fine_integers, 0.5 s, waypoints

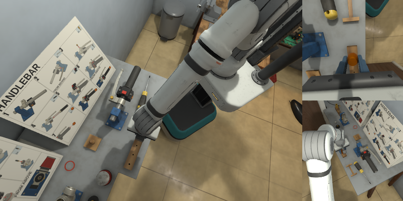R 576 91 63, 1 1 -100, -62 78 0, 30. Camera 685 174 745, -30 -26 -92, -85 52 13
57612,9074,6293,-10284,29522,105,2958

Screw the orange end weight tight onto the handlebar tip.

54124,5919,10517,-8571,27274,2643,0
